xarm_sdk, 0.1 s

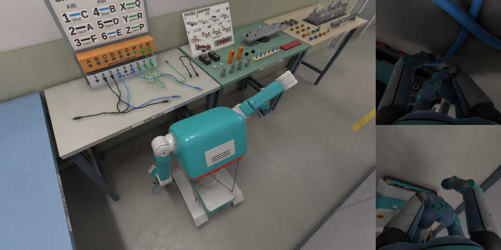R 163 -587 509, -28 0 -96, -94 18 28, 0, tips 0 18 95, 15 0 123, 0 -16 67, -15 0 123. L 212 251 21, -25 -46 -85, 40 75 -52, 0, tips 0 -18 95, 15 0 123, 0 16 67, -15 0 123. Base. Camera -424 404 1597, 55 -29 -78, -45 -89 1
right.set_servo_cartesian([162.9, -587.1, 508.9, 163.9, -3.2, -100.1])
right.set_gripper_position(0)
right.move_thumb(0.0, 18.0, 95.3)
right.move_index(15.4, 0.0, 123.0)
right.move_middle(0.0, -16.2, 66.7)
right.move_ring(-15.4, 0.0, 123.0)
left.set_servo_cartesian([211.8, 251.3, 21.0, -148.4, -0.1, 152.1])
left.set_gripper_position(0)
left.move_thumb(0.0, -17.9, 95.3)
left.move_index(15.0, 0.0, 122.9)
left.move_middle(0.0, 16.1, 66.7)
left.move_ring(-14.5, 0.0, 123.1)
base.move(0.0, 0.0, 0.0)

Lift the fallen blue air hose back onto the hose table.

right.set_servo_cartesian([162.8, -587.1, 508.9, 163.9, -3.2, -100.1])
right.move_thumb(0.0, 23.4, 84.5)
right.move_index(15.3, 0.0, 123.0)
right.move_middle(0.0, -16.0, 75.4)
right.move_ring(-15.3, 0.0, 123.0)
left.set_servo_cartesian([211.1, 250.1, 18.8, -148.4, -0.1, 152.2])
left.move_thumb(0.0, -23.8, 84.8)
left.move_index(14.3, 0.0, 123.3)
left.move_middle(0.0, 16.6, 75.9)
left.move_ring(-15.2, 0.0, 122.7)
base.move(0.0, 0.1, 0.0)
